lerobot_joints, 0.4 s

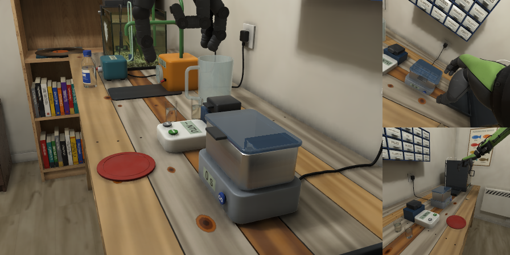R joints -43 116 96 -2 118, 534 -448 306, 15 7 -99, 99 1 15, 69, tips 15 5 124, 24 87 125, 6 90 125, -10 40 66. Torso joints 902. Camera 385 -901 387, 32 87 -38, 94 -34 1
{"j1.pos": -42.5, "j2.pos": 115.7, "j3.pos": 95.8, "j4.pos": -2.0, "j5.pos": 117.8, "grip.pos": 72, "thumb_x.pos": 15.0, "thumb_y.pos": 4.7, "thumb_z.pos": 124.3, "index_x.pos": 23.5, "index_y.pos": 87.1, "index_z.pos": 125.3, "middle_x.pos": 6.0, "middle_y.pos": 90.2, "middle_z.pos": 125.4, "ring_x.pos": -10.1, "ring_y.pos": 40.1, "ring_z.pos": 66.2, "t1.pos": 902.4}

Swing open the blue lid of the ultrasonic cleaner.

{"j1.pos": -27.1, "j2.pos": 86.2, "j3.pos": 101.7, "j4.pos": -6.6, "j5.pos": 91.9, "grip.pos": 59, "thumb_x.pos": 15.0, "thumb_y.pos": 11.1, "thumb_z.pos": 124.3, "index_x.pos": 23.5, "index_y.pos": 84.0, "index_z.pos": 125.3, "middle_x.pos": 6.0, "middle_y.pos": 85.4, "middle_z.pos": 125.3, "ring_x.pos": -10.2, "ring_y.pos": 39.9, "ring_z.pos": 66.3, "t1.pos": 902.3}
